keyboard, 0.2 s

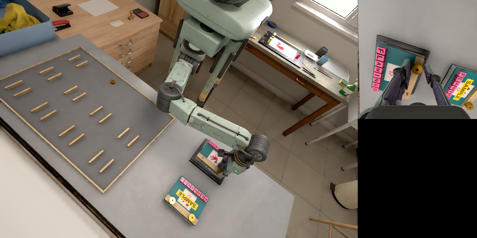R 386 695 241, -1 100 0, -32 0 -95, 33. Base. Camera 1554, 21 80 55, 97 -26 0

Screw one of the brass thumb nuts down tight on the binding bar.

> a1 q25
